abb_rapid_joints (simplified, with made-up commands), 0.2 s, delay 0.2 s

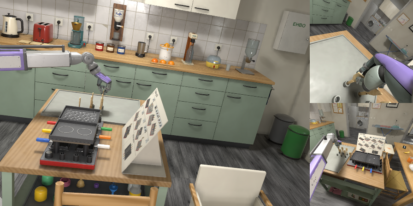R joints -5 95 195 -9 -59 16, 834 55 983, 0 0 -100, 99 -15 0, 0, tips 16 40 122, 23 57 122, 6 53 123, -8 31 75, -17 31 66. Torso joints 622. Base. Camera 486 -1597 1580, 36 87 -34, 93 -32 17
MoveAbsJ [-4.7,95.2,195.2,-9.2,-59.1,15.6], v10, fine, tool0;
g_MoveTo 0.2;
Set_thumb [15.5,39.9,121.8];
Set_index [23.5,57.1,121.7];
Set_middle [6.1,53.1,123.2];
Set_ring [-8.1,30.8,74.6];
Set_little [-17.5,31.4,66.2];
Set_torso [622.2];
Set_base [0.0,0.0,0.0];

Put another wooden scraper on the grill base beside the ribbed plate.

MoveAbsJ [-4.7,95.6,195.8,-9.2,-59.5,15.6], v30, fine, tool0;
g_MoveTo 0.5;
Set_thumb [15.5,47.9,118.9];
Set_index [22.6,53.1,120.8];
Set_middle [5.5,47.7,120.6];
Set_ring [-8.0,29.1,68.4];
Set_little [-16.1,31.1,60.9];
Set_base [-0.1,-0.1,0.0];
